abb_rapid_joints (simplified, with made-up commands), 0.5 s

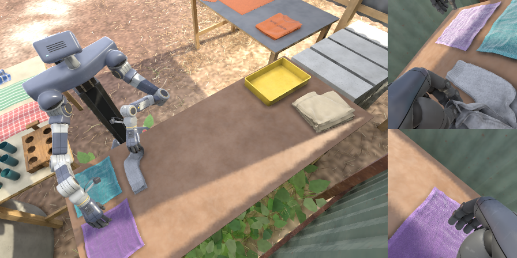R joints 39 67 -41 62 38 -78 11, 667 -366 942, 0 5 -100, 99 -16 0, 54, tips 15 12 125, 21 82 126, 4 82 126, -13 82 122, -27 84 109. L joints 18 53 -65 106 37 -80 26, 462 -49 915, 7 -8 -99, -75 66 -11, 0, tips 16 -50 120, 26 -58 125, 4 -60 125, -13 -54 121, -28 -55 110. Torso joints 520. Base. Camera 1164 -117 1959, -43 32 -84, 70 70 -9
T_ROB_R: MoveAbsJ [38.8,67.1,-41.4,61.6,38.0,-78.1,10.7], v10, fine, tool0;
T_ROB_R: g_MoveTo 54.4;
T_ROB_R: Set_thumb [14.7,12.1,124.6];
T_ROB_R: Set_index [21.3,81.5,125.6];
T_ROB_R: Set_middle [3.7,81.6,125.7];
T_ROB_R: Set_ring [-12.6,82.1,121.9];
T_ROB_R: Set_little [-27.2,83.9,109.3];
T_ROB_L: MoveAbsJ [18.3,53.4,-65.5,105.9,37.1,-80.0,26.0], v10, fine, tool0;
T_ROB_L: g_MoveTo 0.0;
T_ROB_L: Set_thumb [15.6,-50.3,119.9];
T_ROB_L: Set_index [25.8,-58.1,125.3];
T_ROB_L: Set_middle [4.4,-59.9,124.8];
T_ROB_L: Set_ring [-12.5,-53.7,121.5];
T_ROB_L: Set_little [-27.8,-55.4,109.5];
Set_torso [520.4];
Set_base [0.0,0.0,0.0];

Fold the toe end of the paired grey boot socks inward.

T_ROB_R: g_MoveTo 54.8;
T_ROB_R: Set_thumb [14.8,11.9,124.5];
T_ROB_R: Set_index [21.3,81.3,125.6];
T_ROB_R: Set_middle [3.8,81.7,125.7];
T_ROB_R: Set_ring [-12.5,82.0,121.9];
T_ROB_R: Set_little [-27.5,83.5,109.3];
T_ROB_L: MoveAbsJ [8.3,56.5,-63.5,97.5,29.8,-81.8,36.8], v100, fine, tool0;
T_ROB_L: Set_thumb [20.1,-74.8,104.9];
T_ROB_L: Set_index [19.5,-36.7,115.5];
T_ROB_L: Set_middle [4.9,-50.0,120.6];
T_ROB_L: Set_ring [-12.5,-54.3,121.5];
T_ROB_L: Set_little [-27.7,-56.3,109.5];
